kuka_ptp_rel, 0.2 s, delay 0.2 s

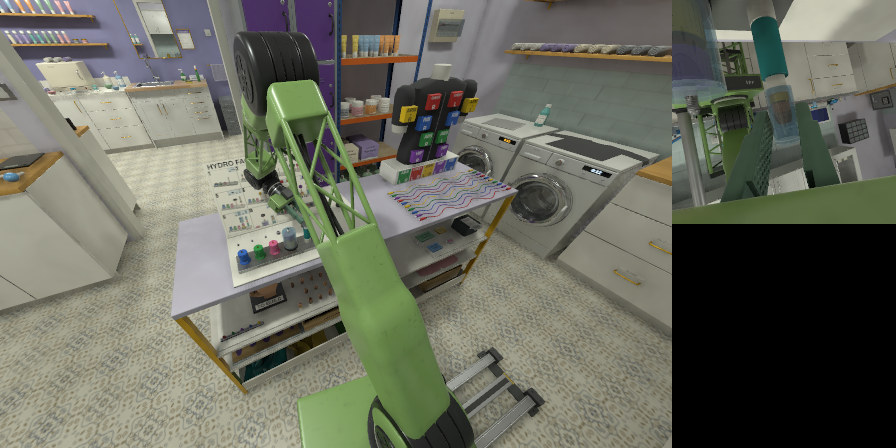R joints -17 40 102 -19 94 -14, 664 106 980, -66 -55 -51, 64 -77 -1, 24. Torso joints 564. Base. Head -16 40. Camera 22 172 1495, 74 -21 -64, -27 -96 0

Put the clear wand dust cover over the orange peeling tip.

PTP_REL {A1 0.00, A2 0.32, A3 0.21, A4 0.01, A5 -0.51, A6 0.18}
GRIP(22.1)
